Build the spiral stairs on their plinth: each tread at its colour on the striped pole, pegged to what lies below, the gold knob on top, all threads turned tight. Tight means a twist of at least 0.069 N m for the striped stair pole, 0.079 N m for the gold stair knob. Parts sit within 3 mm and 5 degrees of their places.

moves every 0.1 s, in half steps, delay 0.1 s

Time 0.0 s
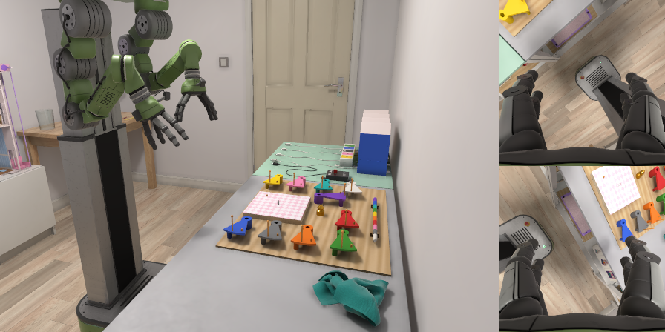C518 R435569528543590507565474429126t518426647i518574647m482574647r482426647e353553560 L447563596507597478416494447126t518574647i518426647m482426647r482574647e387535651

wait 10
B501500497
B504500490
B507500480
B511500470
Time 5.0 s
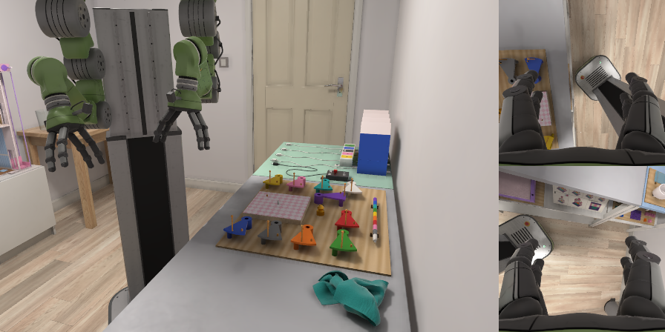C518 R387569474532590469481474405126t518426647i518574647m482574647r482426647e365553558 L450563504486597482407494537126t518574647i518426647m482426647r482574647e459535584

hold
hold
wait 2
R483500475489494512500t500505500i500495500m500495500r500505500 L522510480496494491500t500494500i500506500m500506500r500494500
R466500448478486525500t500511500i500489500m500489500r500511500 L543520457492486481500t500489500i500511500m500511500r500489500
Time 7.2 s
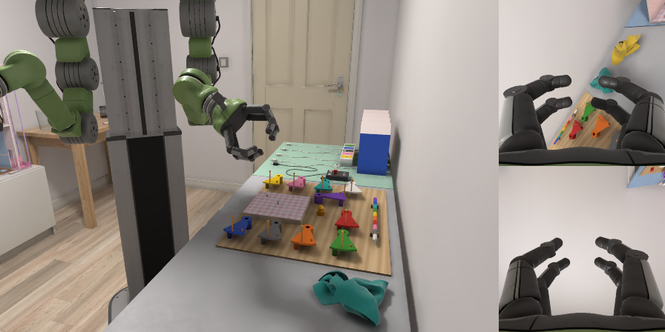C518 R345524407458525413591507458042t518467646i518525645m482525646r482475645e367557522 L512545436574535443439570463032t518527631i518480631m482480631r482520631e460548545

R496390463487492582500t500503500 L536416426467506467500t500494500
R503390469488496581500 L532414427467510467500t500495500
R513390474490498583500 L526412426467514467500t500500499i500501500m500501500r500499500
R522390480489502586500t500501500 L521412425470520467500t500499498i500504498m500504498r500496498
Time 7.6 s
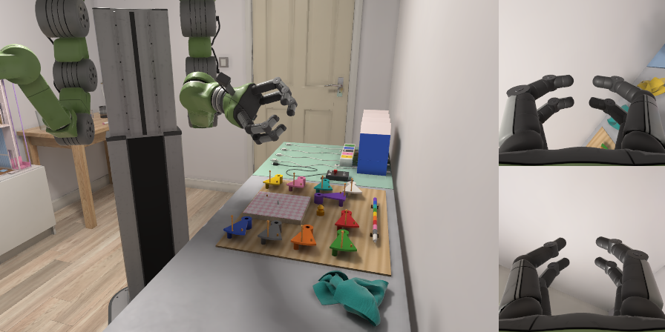C518 R345500399457491410572556459044t518469646i518529647m482529647r482471647e367555514 L519526419575503434453572449024t518521631i518481631m482481631r482519631e463547534

R531390485489506588500 L514412422474526467500t500498500i500500499m500500499r500501500
R542394490489508588500e502478482 L508414421477532467500i500499500m500499500r500501500e515494473
R553400495489510588500 L504424419483540468500
R559408500487514587500 L504442419491544470500
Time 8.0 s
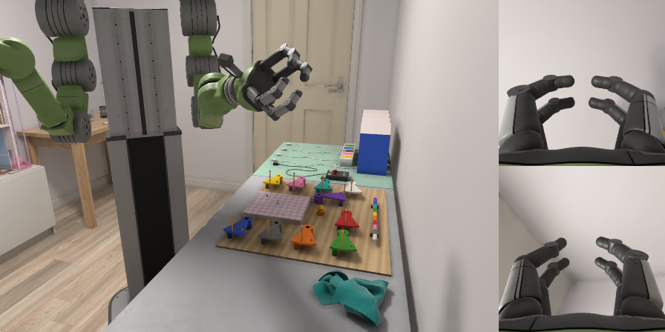C518 R354476396468459415521585451043t518470646i518529647m482529647r482471647e368551509 L521507401556475421459574447022t518519630i518481630m482481630r482519630e469544523

R561420504487516582500 L507470429503544473500
R564428504488516577500 L512488443511542480500
R562440508487516572500 L520508462517538486500
R560452512487514565500 L527526479523532491500
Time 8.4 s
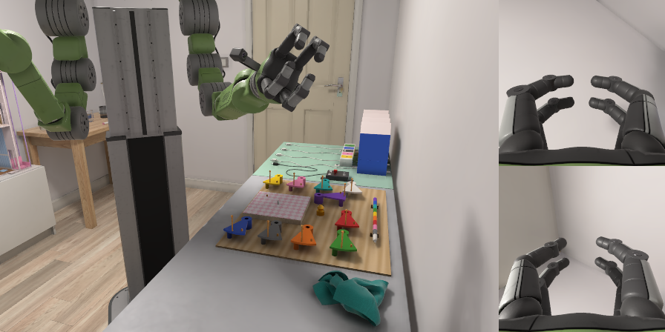C518 R368460396488438422465576445043t518470646i518529647m482529647r482471647e369548504 L523504387527474407458583464022t518519631i518481630m482481630r482519630e478529517

R560460512486514561500 L531540488530528494500
R568464511484518567500 L547558501538526498500
R580468510479522578500e500484497 L563580517547522504500e558452492
R588476511477524582500 L573588535551516506500e553486499
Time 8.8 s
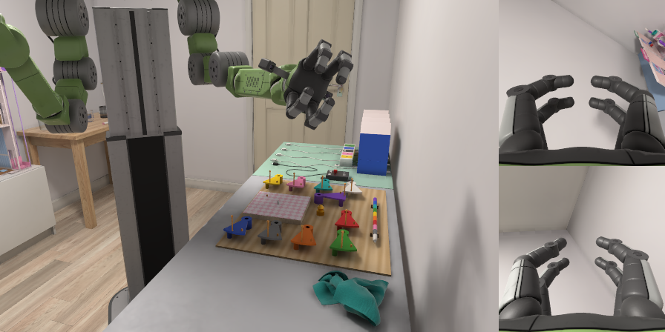C518 R384451399512429431426540446043t518470646i518529647m482529647r482471647e369543503 L532518386508499400456589496022t518519631i518481630m482481630r482519630e488512515

R591486512477524582500 L575586545550508509500e550492502
R588496514474524582500 L573574556544502511500e542496505
R586508515470524582500e501498484 L570570566541498510500e539504507
R581518514468522581500e501492487 L566564571540496509500e536506509
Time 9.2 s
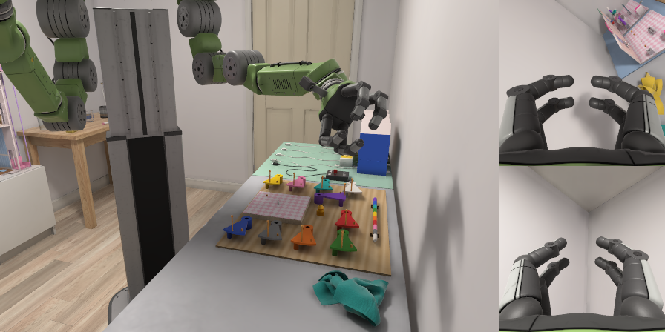C518 R405451401543433439411478461043t518470646i518529647m482529647r482471647e370541499 L549537398504533406450582526022t518519631i518481630m482481630r482519630e497513517

R578528514466520580500e500488490 L564560575538492510500e535496508
R574538512464518578500e500474493 L562558579537490511500e531496510
R569548508463516580500e500478490 L560554583534490510500e530494511
R562558508463514580500e500490483 L558550586534488510500e528488512
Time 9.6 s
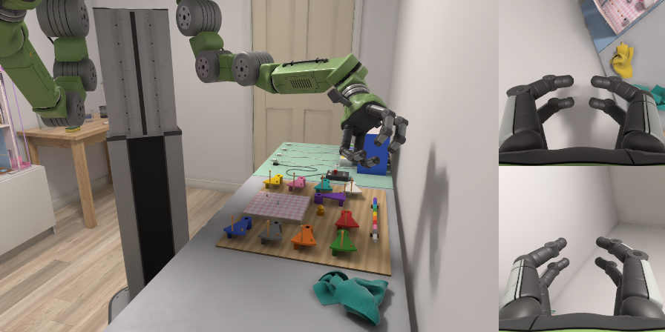C518 R423459404569452446437424487043t518470646i518529647m482529647r482471647e371537498 L563550415506557418442569544022t518519631i518481630m482481630r482519630e504513521

R553568507462512578500e502496482 L556548590534486510500e526496513
R542574505460510579500e503492483 L553540590533484509500e525494514
R532580504460506579500 L548538593530484508500
R523582506460502579500 L545532596528484509500e521488517
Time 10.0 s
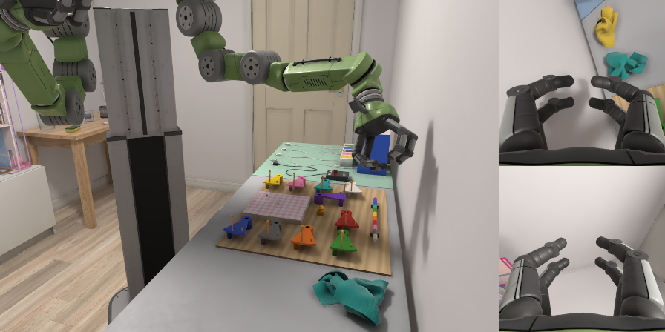C518 R434477404585483450490402518043t518470646i518529647m482529647r482471647e371536495 L575561435509575435432553551022t518519631i518481630m482481630r482519630e509512525

R513588505460498579500e504494488 L541530598528484509500e523498516
R502590503462496578500 L539526595527484508500e522496514
R492590503463492577500 L536524594527484508500e519490513
R482588503465488576500 L531522593526482506500
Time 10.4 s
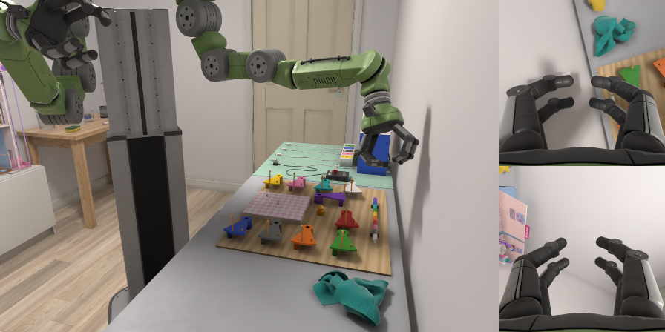C518 R435497405586519452543422546043t518470646i518529647m482529647r482471647e372535494 L585568457511588453423537551022t518519631i518481630m482481630r482519630e513511529

R473586504468486573500e503492491 L527518591526482506500e515502514
R465580505472484568500e505494494 L523514589523484506500e515502514
R460574506476484563500e503496493 L522510587521484505500e515494514
R457562505478484559500e503496493 L518510585521484505500e515490514
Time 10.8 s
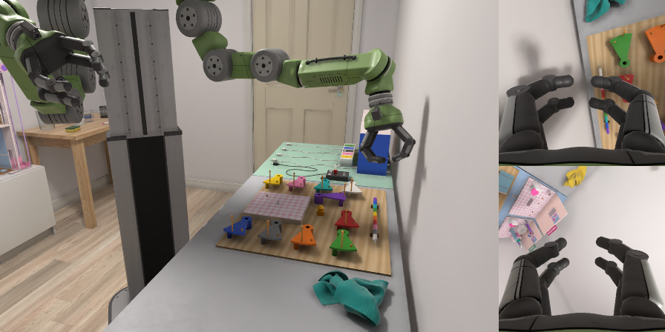C518 R428516406573550453566464566043t518470646i518529647m482529647r482471647e372535493 L591572477511595470415525546022t518519631i518481630m482481630r482519630e516511533

R456556506483482556500e503496493 L516508579521486505500e514490512
R457548505487484548500e504496492 L513506574518486505500e512494511
R459540504490486541500 L510506571518486505500e511500512
R473522504496490525500e504498495 L507502566517488503500e510508510
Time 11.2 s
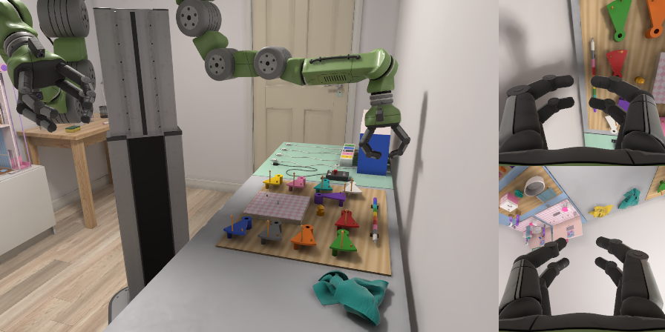C518 R419528407557569455564497576043t518470646i518529647m482529647r482471647e373535493 L594574493510598484409516539022t518519631i518481630m482481630r482519630e518510537

Re501494494 L507500563515488504500e510506510
R496498501 L505500560515488504500
L503500554512488504500
L501498536
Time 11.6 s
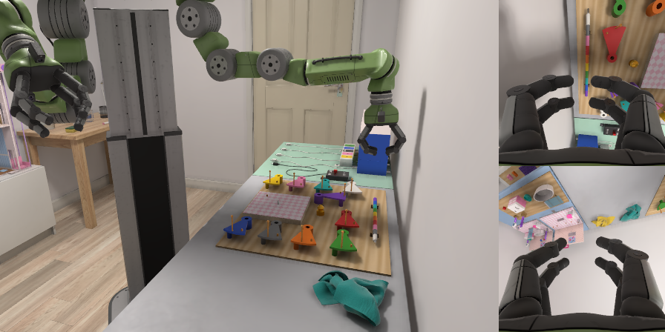C518 R418529407555571456563500578043t518470646i518529647m482529647r482471647e373534492 L596575506508600495406509532022t518519631i518481630m482481630r482519630e520511539

L498498514503498500500
hold
hold
hold
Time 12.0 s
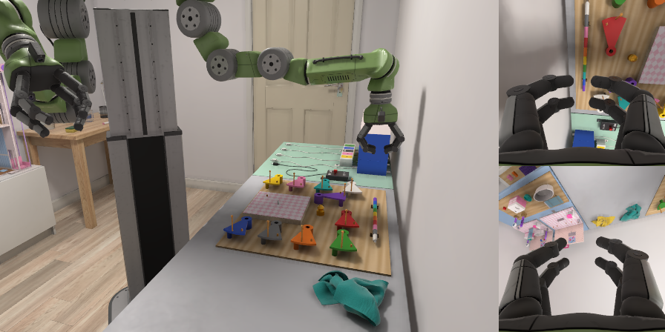C518 R418529407555571456563499577043t518470646i518529647m482529647r482471647e373534492 L596575508508600497405508532022t518519631i518481630m482481630r482519630e520511540

hold
R495498503498500501500 L497496502
L495494503
R495498503
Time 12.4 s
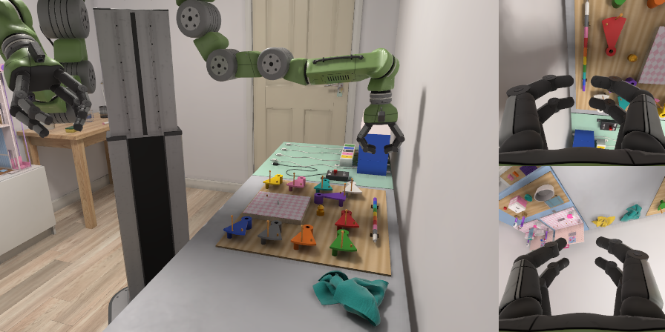C518 R418528407555571455563500577043t518470646i518529647m482529647r482471647e373534492 L596575508508600497405508532022t518519631i518481630m482481630r482519630e520511540

hold
hold
L497498500
R497502502 L497502500
R497512502e500512500 L497510502e499512498
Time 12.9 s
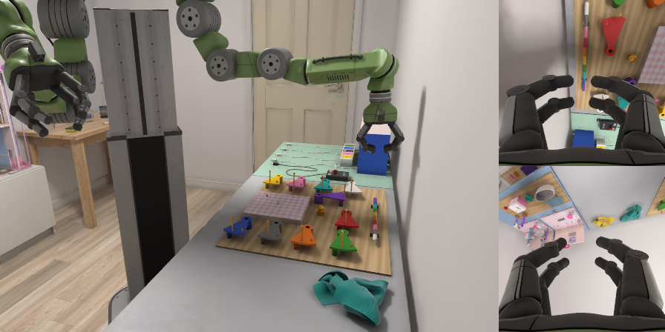C518 R418528407555571455563500577043t518470646i518529647m482529647r482471647e373534493 L596575508508600497405508532022t518519631i518481630m482481630r482519630e520511540

R497526502e502528499 L497524502e499528498
R498540501e502542496 L497538502e500542497
R498548501e500550497 L497548500e500550497
R498556501e500554500 L497556500e500552497
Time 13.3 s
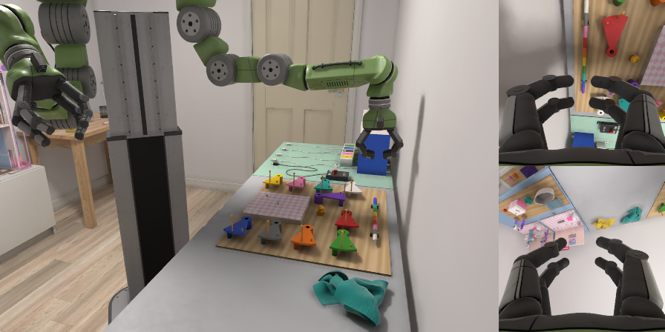C518 R418536407555571455563500577043t518470646i518529647m482529647r482471647e373543493 L596582508508600497405508532022t518519631i518481630m482481630r482519630e520519540

R496556501e500552503 L498554501e500550497
R497550502e500548500 L497546502e499546498
R497542502e500544497 L497540502e499544498
R497542502e500544497 L497542502e500544497
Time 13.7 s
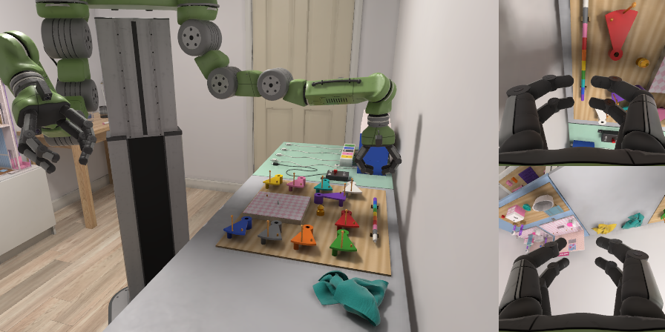C518 R418548407555571455563500577043t518470646i518529647m482529647r482471647e373554493 L596594508508600497406508532022t518519631i518481630m482481630r482519630e519530540

R497542502e500544497 L498542501e500544497
R498542501e500544497 L498540501e500544497
R498532501e503538493 L498530501e499540498
R498518501e503524493 L496516501e499526498
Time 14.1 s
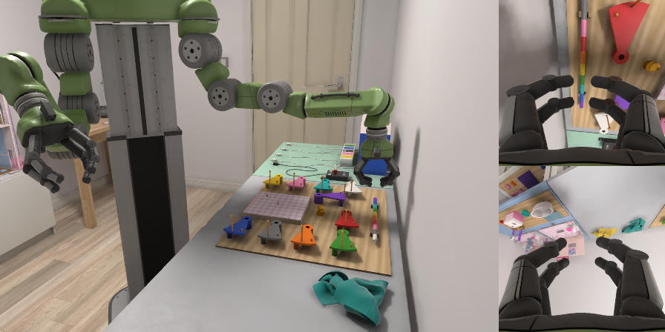C518 R418557407555571455563500577043t518470646i518529647m482529647r482471647e373563493 L596603508508600497405508532022t518519631i518481630m482481630r482519630e520539540

hold
hold
hold
R496500501
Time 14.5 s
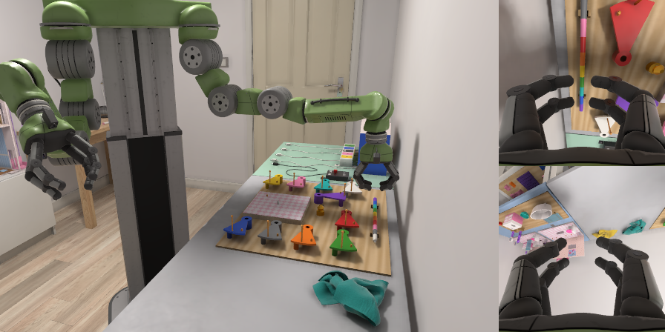C518 R418558407555571455563500577043t518470646i518529647m482529647r482471647e373564493 L596604508508600497405508532022t518519631i518481630m482481630r482519630e519541540

L498500501
L498512501
L501536502
L504556502
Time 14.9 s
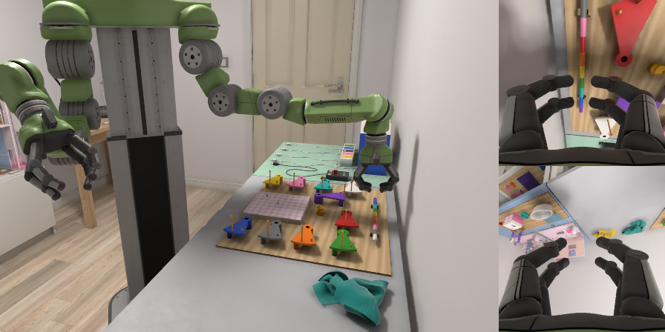C518 R418558407555571455563500577043t518470646i518529647m482529647r482471647e373564492 L596608508507600497405508532022t518519631i518481630m482481630r482519630e520542540

L506564501500500497500
L503564500
L502558499
L502550499
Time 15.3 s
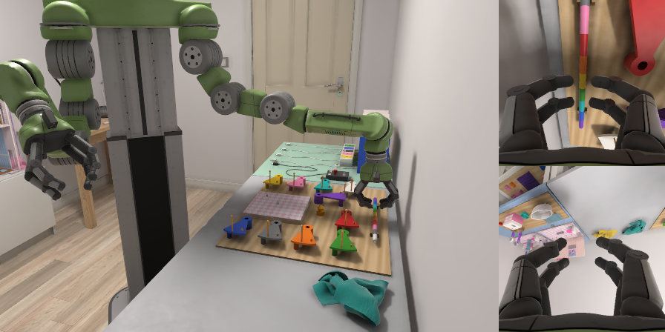C518 R418558407555571455563500577043t518470646i518529647m482529647r482471647e373564492 L598622508508600497406508532022t518519631i518481630m482481630r482519630e522545539

L500538500
L500526500
hold
hold
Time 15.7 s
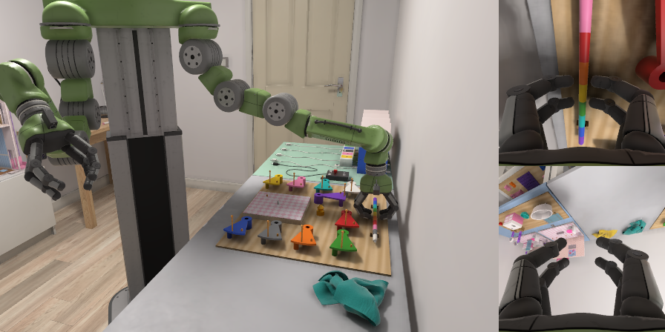C518 R418558407555571455563500577043t518470646i518529647m482529647r482471647e373564492 L598629508508600497406509532022t518519631i518481630m482481630r482519630e524546538

hold
Lt500495500i500505500m500505500r500495500
hold
hold
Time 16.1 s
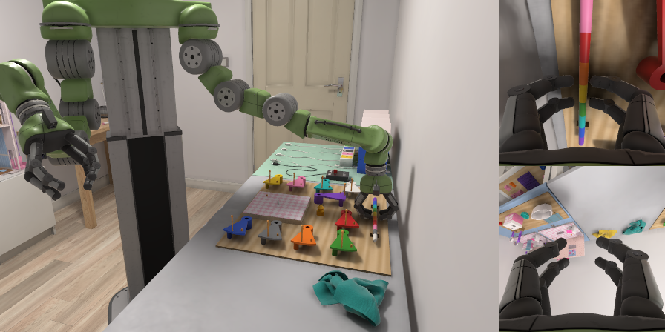C518 R418558407555571455563500577043t518470646i518529647m482529647r482471647e373564492 L598629508509600497406509532015t518516631i518484630m482484630r482516630e524546538

Lt500497500i500505500m500505500r500495500
Lt500502500i500505500m500505500r500495500
Lr500501500
Li500505500m500505500
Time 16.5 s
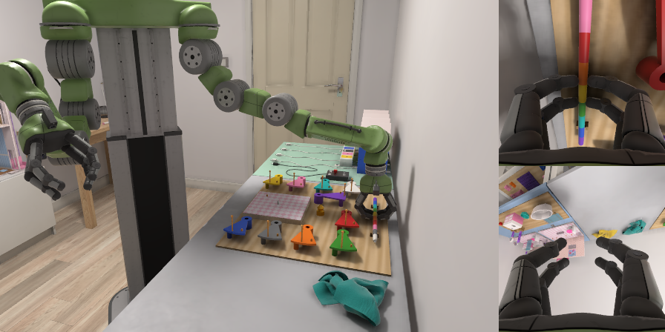C518 R418558407555571455563500577043t518470646i518529647m482529647r482471647e373564492 L598628508509600497406509532011t518516631i518489631m482489631r482514631e524546538

Lt500495498i500506497m500506497r500493496
Lt500489495i500512492m500512492r500484492
Lt500486492i500517487m500517487r500477487
hold
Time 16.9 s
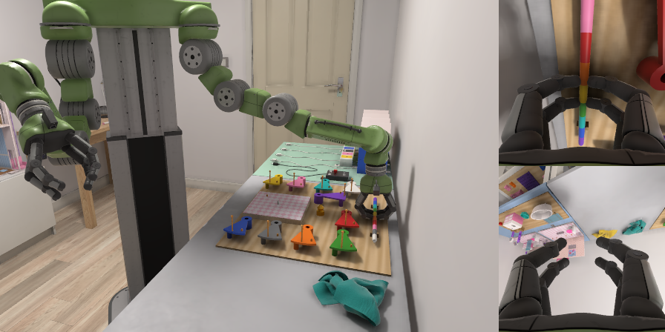C518 R418558407555571455563500577043t518470646i518529647m482529647r482471647e373564492 L598629508508600497406509532006t518513629i518491629m482491629r482512630e524546538

Lm500517488r500481488
Lt500490494
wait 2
L496484501
L496468501
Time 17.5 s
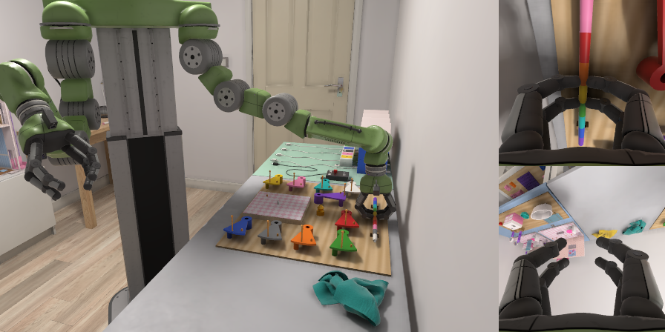C518 R418558407555571455563500577043t518470646i518529647m482529647r482471647e373564492 L598628508508600497406509531005t518512629i518491629m482491629r482512630e523546538

L497448502
L496430501499500498500
L488430496495504493500
L475436488492508489500
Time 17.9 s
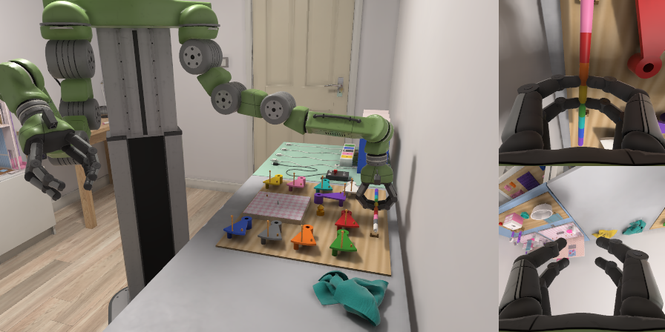C518 R418558407555571455563500577043t518470646i518529647m482529647r482471647e373564492 L598616507510599496406511532005t518512629i518491629m482491629r482512630e519545540

L453438474487512482500
L431436460482514481500
L414440453477516482500e407544521
L407444448474516484500e411542523
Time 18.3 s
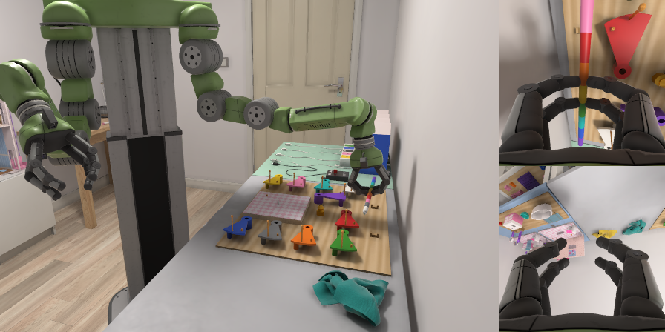C518 R418558407555571455563500577043t518470646i518529647m482529647r482471647e373564492 L587603501523596484412527538005t518512629i518491629m482491629r482512630e501553544

L406450446475516488500
L408450445473516492500
L409450444473516497500
L411448445473516499500
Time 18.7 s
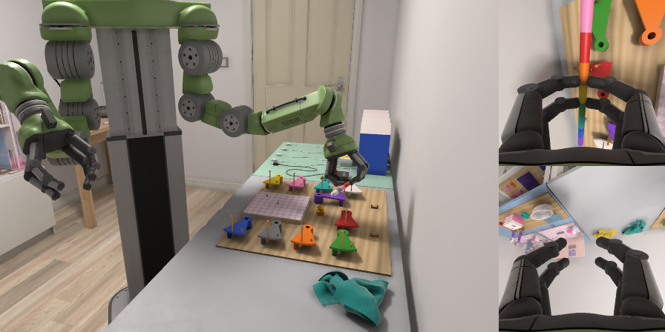C518 R417558407555571455563500577043t518470646i518529647m482529647r482471647e373564492 L567592488528589463419543541005t518512629i518491629m482491629r482512630e484558549

L410446448474516501500
L409444449473518504500
L409442449473518507500
Re500498500 L412442451474518508500e477510506
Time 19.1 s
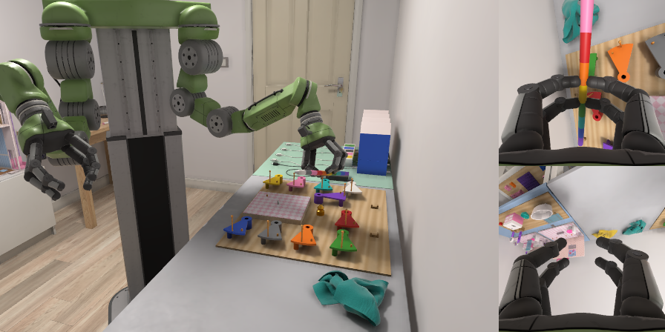C518 R417558407555571455563500577043t518470646i518529647m482529647r482471647e373564492 L548579476522580444424550542005t518512629i518491629m482491629r482512630e475558553

L411440452475518510500e483508504
Re500496500 L412440454475520513500e488504501
L410438455477520516500
L410440458478520518500
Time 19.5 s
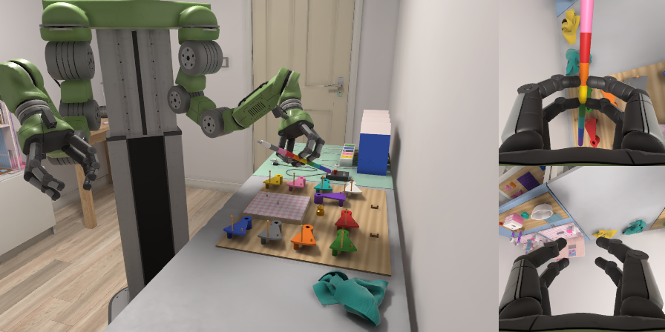C518 R417558407555571455563500577043t518470646i518529647m482529647r482471647e373564493 L529566466508569428426553542005t518512629i518491629m482491629r482512630e471559554

L410438458480520517500
L413440459483520517500
L426448467486516515500
L441460475489510512500
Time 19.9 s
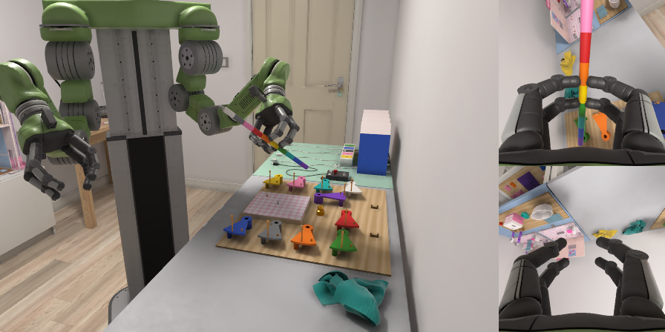C518 R417558407555571455563500577043t518470646i518529647m482529647r482471647e373564493 L509553456490559420426550546005t518512629i518491629m482491629r482512630e470556553

L466478487493506507500
Le517524483
Le517526483
Re500498500 Le511518488
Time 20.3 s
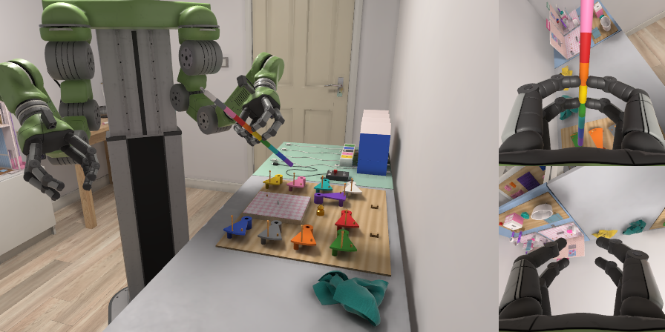C518 R417558407555571455563500577043t518470646i518529647m482529647r482471647e373564493 L503549454485556418426549546005t518512629i518491629m482491629r482512630e471558552

hold
hold
hold
hold
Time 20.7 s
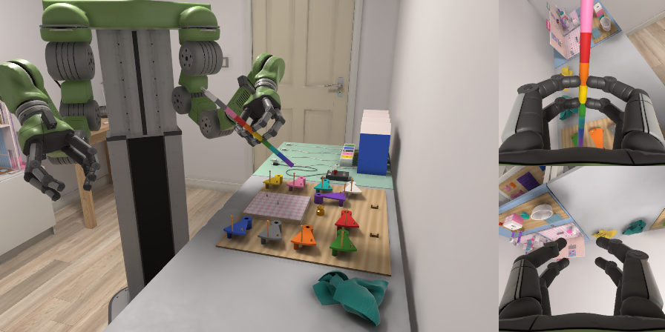C518 R417558407555571455563500577043t518470646i518529647m482529647r482471647e373563493 L504549454485556418426549546005t518512629i518491629m482491629r482512630e471559551

hold
L500500503
hold
hold
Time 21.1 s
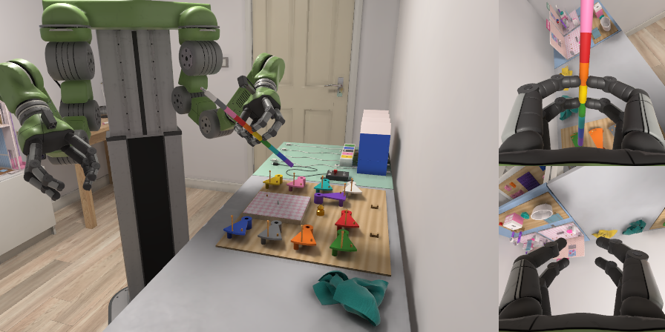C518 R417558407555571455563500577043t518470646i518529647m482529647r482471647e373563493 L504549454485556418426549546005t518512629i518491629m482491629r482512630e471559551

L500498503
hold
B499500502
B497501510
B494501520
B491502531
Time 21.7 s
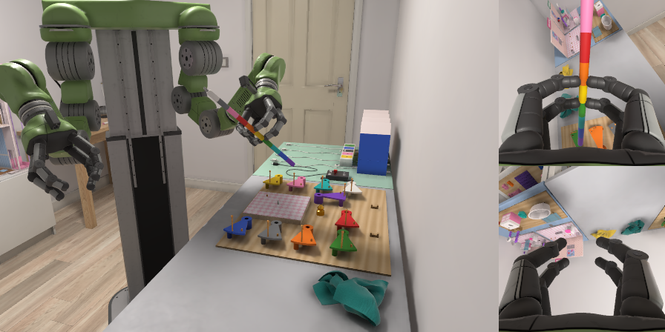C518 R422558408556571457561500579043t518470646i518529647m482529647r482471647e375563493 L507549457488556418425549544005t518512629i518491629m482491629r482512630e471559554

B488502540
B485503550
B483503558
B481504564
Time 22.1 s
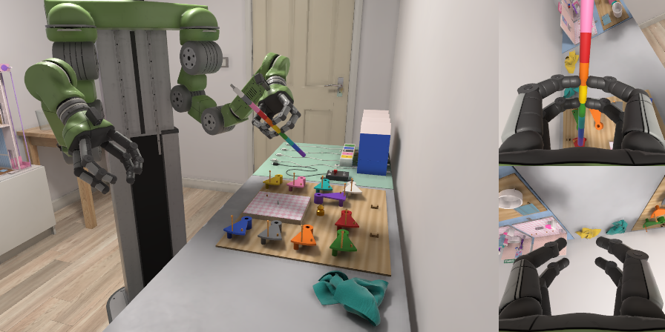C518 R443558419562571466549500587043t518470646i518529647m482529647r482471647e384564496 L520549480500556417419549533005t518512629i518491629m482491629r482512630e471559570

B479504570
B478504575
B477504578
B477504578
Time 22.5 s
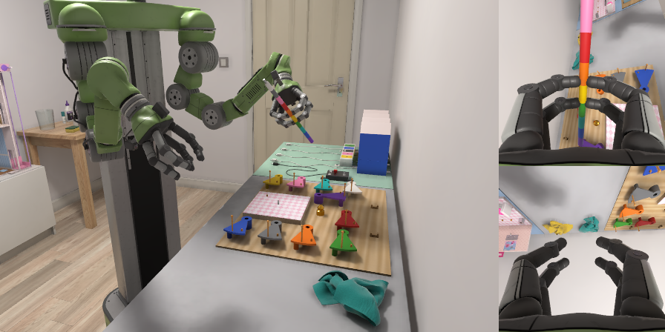C518 R473558440568571480528500596043t518470646i518529647m482529647r482471647e399563502 L535549517518556419414549514005t518512629i518491629m482491629r482512630e467559594

B476504579
B477503578
B478503575
B479504571
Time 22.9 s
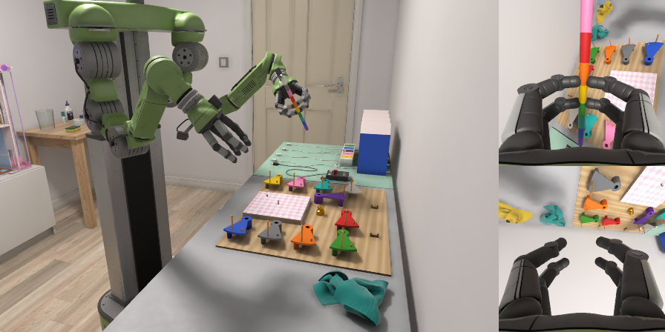C518 R499558470570571496505500600043t518470646i518529647m482529647r482471647e412563512 L540549559537556425413549493005t518512629i518491629m482491629r482512630e456559618

B480504565
B483503558
B485503550
B488503541
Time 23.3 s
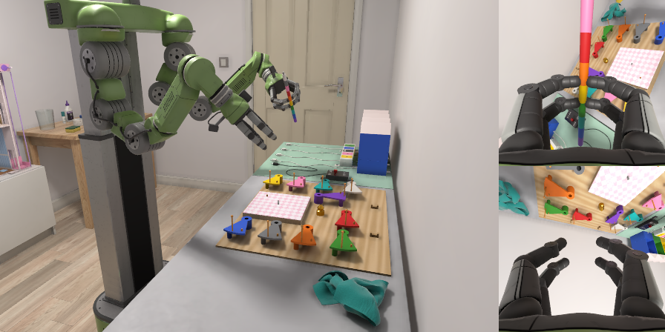C518 R513558496570571509487500599043t518470646i518529647m482529647r482471647e420563522 L538549591549555433415549478005t518512629i518491629m482491629r482512630e445559634

B491502532
B494501522
B497501511
hold
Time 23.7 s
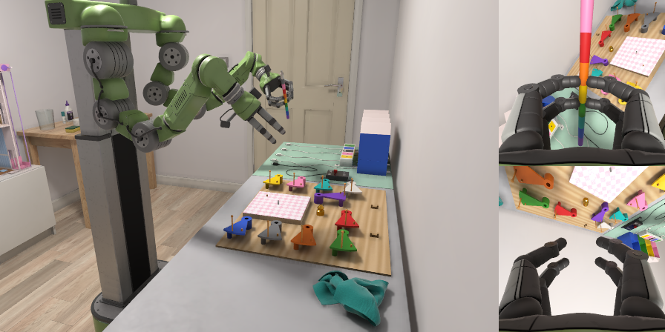C518 R517558507569571514480500598043t518470646i518529647m482529647r482471647e423563526 L535549603554556437417549472005t518512629i518491629m482491629r482512630e440559639

hold
hold
hold
hold
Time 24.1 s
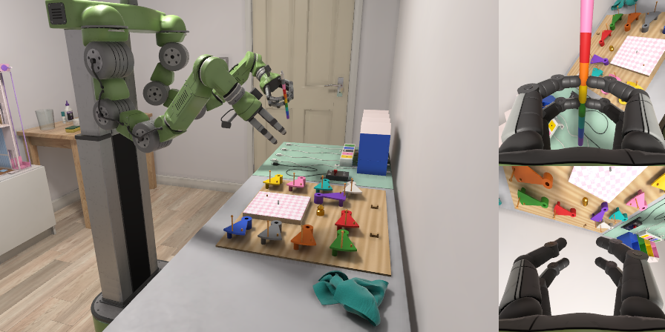C518 R517558506569571514480500598043t518470646i518529647m482529647r482471647e422563526 L536549603554556437417549472005t518512629i518491629m482491629r482512630e440559639

E497499
E480496
E450490
E416484
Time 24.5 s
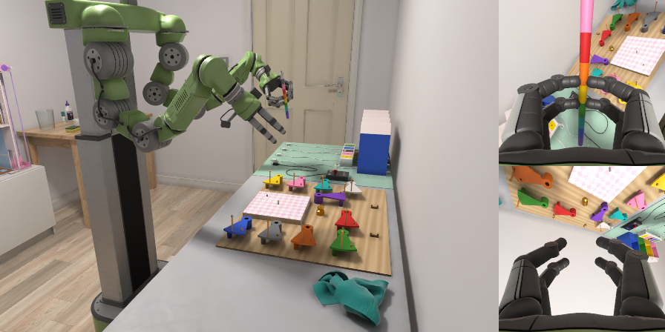C518 R517558506569571514480500598043t518470646i518529647m482529647r482471647e422563526 L536549603554556437417549472005t518512629i518491629m482491629r482512630e440559639

E391479
E380477
E388479
E412483
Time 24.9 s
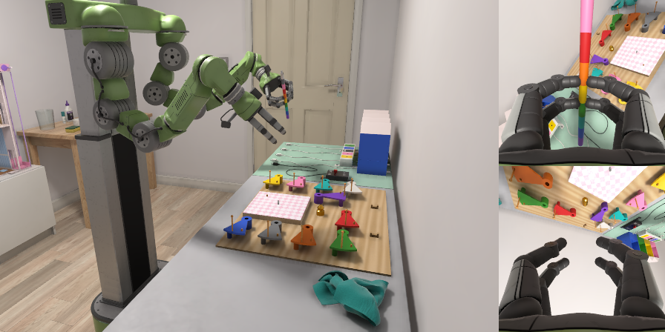C518 R517558506569571514480500598043t518470646i518529647m482529647r482471647e422563526 L536549603554556437417549472005t518512629i518491629m482491629r482512630e440559639

E447490
hold
hold
hold
